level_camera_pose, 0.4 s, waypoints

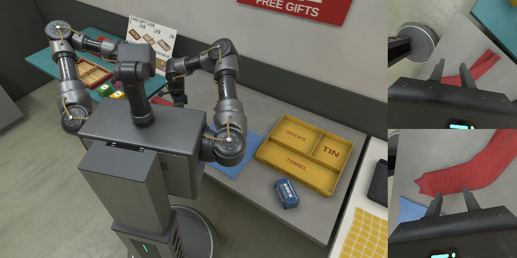R -106 896 918, 0 100 0, -11 0 99, 49. L -314 817 934, 0 100 0, 24 0 97, 36. Base. Camera 979, -3 74 67, 100 4 0
R473724480500600500489500599049 L421704484500600500524500597036 B500500500

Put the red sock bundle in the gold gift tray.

R472741479500600500489500599049
